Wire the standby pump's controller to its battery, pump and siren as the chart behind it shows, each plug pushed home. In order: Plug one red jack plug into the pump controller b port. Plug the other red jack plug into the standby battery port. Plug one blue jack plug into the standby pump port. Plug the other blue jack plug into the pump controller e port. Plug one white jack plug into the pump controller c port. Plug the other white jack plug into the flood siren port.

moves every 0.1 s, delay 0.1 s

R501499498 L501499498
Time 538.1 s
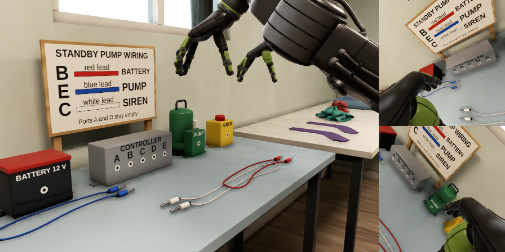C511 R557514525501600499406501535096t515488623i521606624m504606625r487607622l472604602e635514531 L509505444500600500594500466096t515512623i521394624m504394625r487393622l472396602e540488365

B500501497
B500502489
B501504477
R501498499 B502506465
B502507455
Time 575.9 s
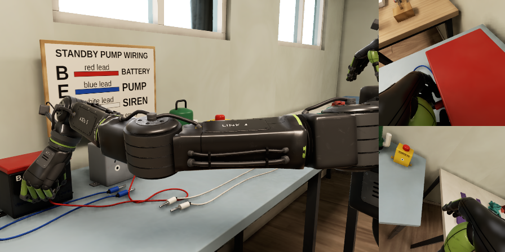C511 R652513531500600499458501591096t515488623i521606624m504606625r487607622l472604602e713514481 L413580429495591542559469574013t517472607i517434607m507456574r490460564l479462558e486533373

Lr500500502l500500502
Lr500500502
Lr500500502
L501498499l500499501
L501496498
L502492496
L504486494
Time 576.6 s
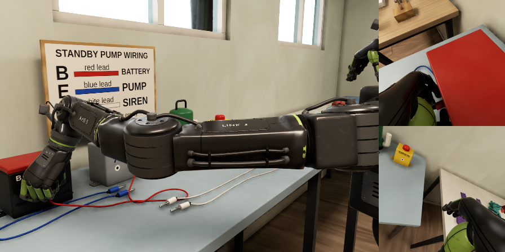C511 R652514531500600499458501591096t515488623i521606624m504606625r487607622l472604602e713514481 L414578428495591542559469574012t518472607i517434607m507456574r490460566l478461560e486533372

L508481491
L514478487
L521476484500501500500
L527476483500504500500
L531479485499509501500
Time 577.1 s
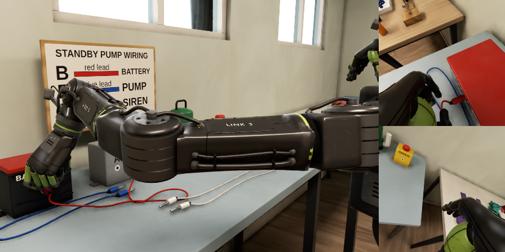C511 R652513531500600499458501591096t515488623i521606624m504606625r487607622l472604602e713514481 L422567422495590542561469573012t518472607i517434607m507456574r490460566l478461560e487530360

L534485491498516503500
L536490497498523504500
L537494501497528504500
L535496504497530504500
L532498508498531505500
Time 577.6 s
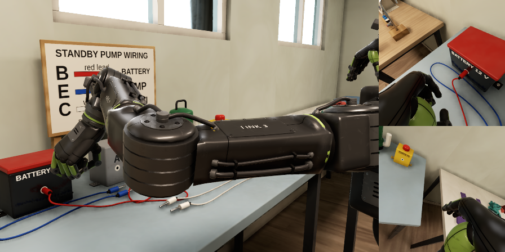C511 R652513531500600499458501591096t515488623i521606624m504606625r487607622l472604602e713514481 L442562420505592538589478541012t518472607i517434607m507456574r490460566l478461560e492528343

L527501513498531505500
L520505519499531506500
L514508525500530506500
L508511530501530506500
L504514532501530506500
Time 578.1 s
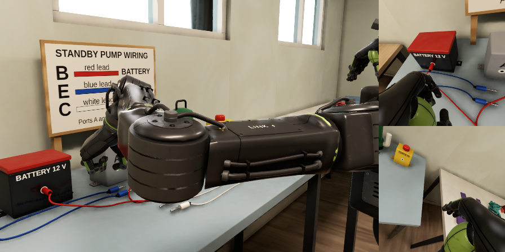C511 R652513531500600499458501591096t515488623i521606624m504606625r487607622l472604602e713514481 L452566431515594530598489485012t518472607i517434607m507456574r490460566l478461560e493528341

L502517530502530506500
L502519524503528505500
L501520516503524504500
L501520508502519504500
L500515503502512503500
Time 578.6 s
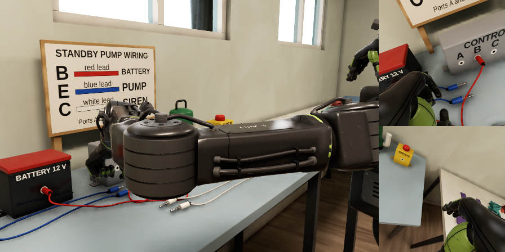C511 R652513531500600499458501591096t515488623i521606624m504606625r487607622l472604602e713514481 L453577442520595524580499440012t518472607i517434607m507456574r490460566l478461560e491530345

L500509500501506501500
L500504499501502500500
hold
hold
hold
L503504504
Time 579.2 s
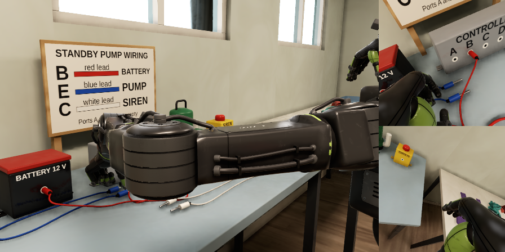C511 R652513531500600499458501591096t515488623i521606624m504606625r487607622l472604602e713514481 L453579443520595524577500436012t518472607i517434607m507456574r490460566l478461560e491530345

L505509508
L506514510
L505516511
L502515509
L498511506
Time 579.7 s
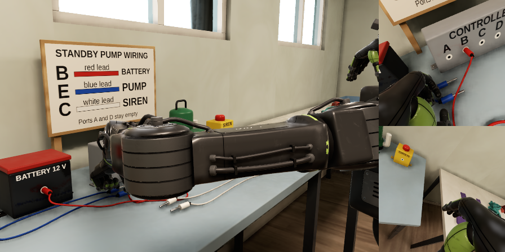C511 R652513531500600499458501591096t515488623i521606624m504606625r487607622l472604602e713514481 L455586447520595524576500436012t518472607i517434607m507456574r490460566l478461560e489532349

L496509504500499500500
L496508503
L498506503
L499505501
L499504500
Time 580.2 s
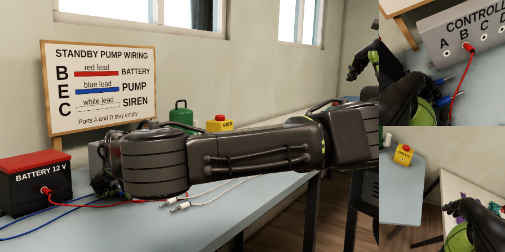C511 R653513531500600499458501591096t515488623i521606624m504606625r487607622l472604602e713514481 L453591449520595525577500436012t518472606i517434607m507456574r490460566l478461560e489533352

hold
Lt499495501i500504501
hold
Li500505500
Li501505500
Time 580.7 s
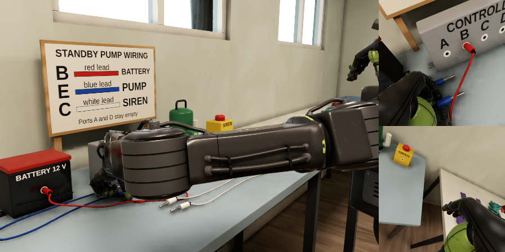C511 R653513531500600499458501591096t515488623i521606624m504606625r487607622l472604602e713514481 L453591450520595525577501436007t518469606i518437608m507456574r490460566l478461560e489533352

Li501505500
Lt499502500i500505500
Lt500501500i500501500
Lt500498499i500502499m500500499r500499499l501500499
Lt500495498i501503498m500500497r500500497l501500497
